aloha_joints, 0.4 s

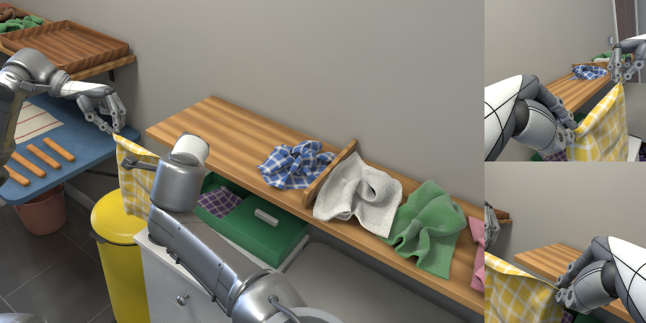R joints 76 71 -80 136 21 -38 104, 573 -51 1127, 18 53 -83, 86 32 39, 0, tips 18 45 134, 26 55 136, 4 50 135, -12 47 60. L joints 31 34 3 137 67 -87 34, 551 159 1127, 8 -54 -84, -82 44 -36, 0, tips 18 -44 133, 26 -56 135, 7 -55 134, -11 -46 61. Torso joints 724. Base. Camera 162 -572 1637, 62 51 -60, 67 -74 7
[0.544, 0.597, 0.044, 2.398, 1.165, -1.517, 0.598, 0.00, 0.018, -0.044, 0.133, 0.026, -0.056, 0.135, 0.007, -0.055, 0.134, -0.011, -0.046, 0.061, 1.330, 1.243, -1.399, 2.375, 0.370, -0.660, 1.806, 0.00, 0.018, 0.045, 0.134, 0.026, 0.055, 0.136, 0.004, 0.050, 0.135, -0.012, 0.047, 0.060, 0.724, 0.000, 0.000, 0.000]

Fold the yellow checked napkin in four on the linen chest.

[0.463, 0.570, 0.007, 2.383, 1.107, -1.471, 0.515, 0.00, 0.020, -0.062, 0.126, 0.023, -0.045, 0.131, 0.006, -0.048, 0.131, -0.011, -0.046, 0.060, 1.247, 1.201, -1.425, 2.340, 0.254, -0.662, 1.836, 0.00, 0.020, 0.067, 0.125, 0.023, 0.042, 0.131, 0.005, 0.041, 0.130, -0.011, 0.046, 0.060, 0.721, 0.000, 0.000, 0.000]
